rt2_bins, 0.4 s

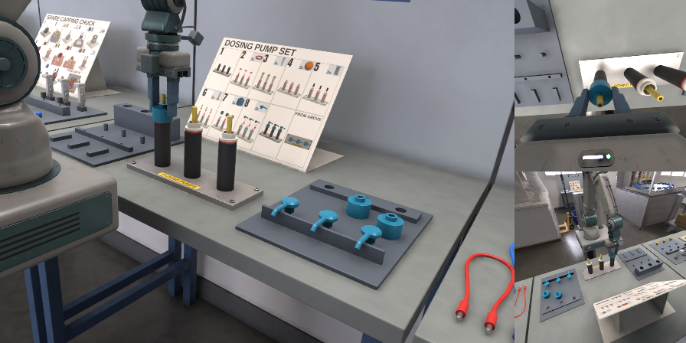R 416 39 129, 0 0 -100, -1 -100 0, 42. Base. Camera -199 -610 339, 78 51 -36, 57 -82 8

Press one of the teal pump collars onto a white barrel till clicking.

0 128 128 124 128 128 128 187 128 128 128
